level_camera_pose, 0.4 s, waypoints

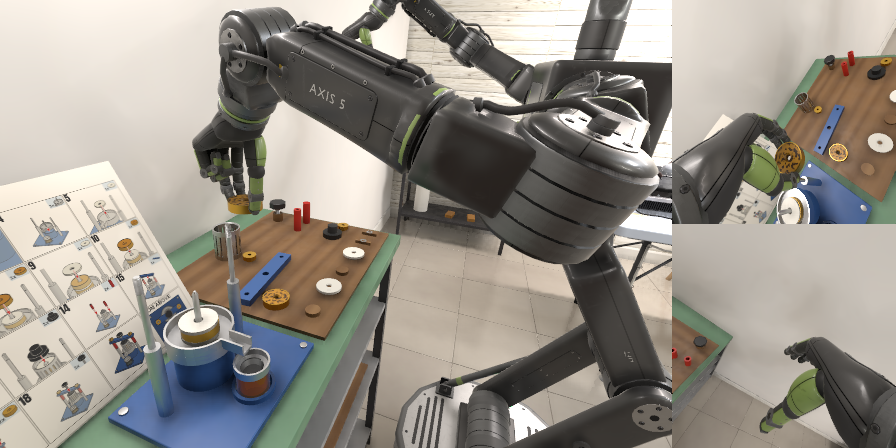R 50 1 1094, 0 100 0, -93 0 37, 96, tips 15 -12 123, 21 106 124, 4 106 125, -13 107 122, -28 104 102. L -127 181 485, 1 100 1, 63 0 -77, 43, tips 15 -16 124, 23 -74 125, 7 -74 125, -10 -42 56, -22 -42 51. Base. Camera 416, 2 41 91, 100 -4 0
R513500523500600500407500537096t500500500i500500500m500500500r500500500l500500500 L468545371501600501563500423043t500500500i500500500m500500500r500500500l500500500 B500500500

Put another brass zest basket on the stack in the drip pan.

L460546353501600501584500445028t501486498i499508499m500507498
